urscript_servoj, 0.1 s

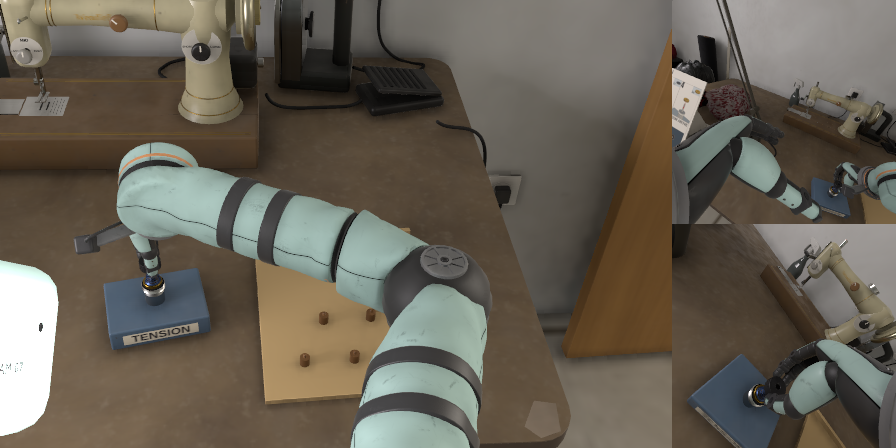R joints 95 48 -69 88 81 -79 78, 664 -90 859, 0 1 -100, 98 18 0, 19, tips 13 23 104, 20 54 105, 5 53 105. L joints 104 67 -45 140 104 -121 -165, 478 81 1089, 48 -67 -57, -77 -64 10, 81, tips 13 10 103, 18 -89 104, 3 -89 105. Torso joints 132. Base. Camera -40 -180 1511, 75 -14 -65, -15 -99 4
servoj([1.6496, 0.8455, -1.2051, 1.5353, 1.4104, -1.3778, 1.3580]) # right
rq_move(196) # right
set_thumb([0.013, 0.023, 0.104]) # right
set_index([0.020, 0.054, 0.105]) # right
set_middle([0.005, 0.053, 0.105]) # right
servoj([1.8202, 1.1636, -0.7796, 2.4422, 1.8137, -2.1151, -2.8769]) # left
rq_move(0) # left
set_thumb([0.013, 0.010, 0.103]) # left
set_index([0.018, -0.089, 0.104]) # left
set_middle([0.003, -0.089, 0.105]) # left
set_torso([0.132])
set_base([0.000, 0.000, 0.0000])

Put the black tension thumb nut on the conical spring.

servoj([1.6542, 0.8385, -1.2087, 1.5287, 1.4182, -1.3874, 1.3584]) # right
rq_move(243) # right
set_thumb([0.015, 0.029, 0.103]) # right
set_index([0.020, 0.052, 0.104]) # right
set_middle([0.006, 0.051, 0.104]) # right
servoj([1.8188, 1.1646, -0.7784, 2.4425, 1.8131, -2.1141, -2.8781]) # left
set_base([0.000, 0.000, 0.0003])
